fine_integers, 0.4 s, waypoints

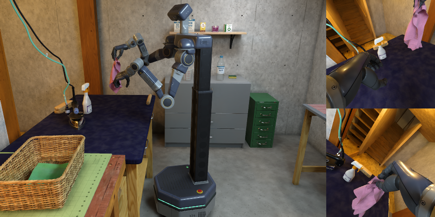R 518 -212 1250, 37 -3 -93, 92 -8 37, 0, tips 14 38 125, 22 50 125, 4 50 126, -13 47 122, -28 49 109. L 475 55 1107, -4 -45 -89, -91 39 -16, 40, tips 15 -19 124, 21 -75 125, 4 -75 125, -13 -75 122, -27 -77 110. Base. Camera 516 1797 1511, -17 -93 -32, -98 18 0
51757,-21239,124977,20927,19211,3772,0,1429,3784,12491,2179,4955,12545,395,4955,12553,-1277,4652,12188,-2793,4889,10921,47529,5538,110678,15116,-23719,5314,4016,1479,-1943,12385,2106,-7464,12498,363,-7454,12512,-1260,-7483,12157,-2704,-7686,10957,0,0,0

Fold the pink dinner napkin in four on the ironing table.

48807,-18674,127328,20210,19558,4194,0,1630,5496,11902,2045,4003,12139,394,4603,12329,-1276,4733,12186,-2788,4961,10919,47527,5570,110680,15117,-23712,5314,4039,1491,-1920,12386,2103,-7470,12496,367,-7461,12508,-1256,-7522,12154,-2707,-7702,10956,0,-4,-1
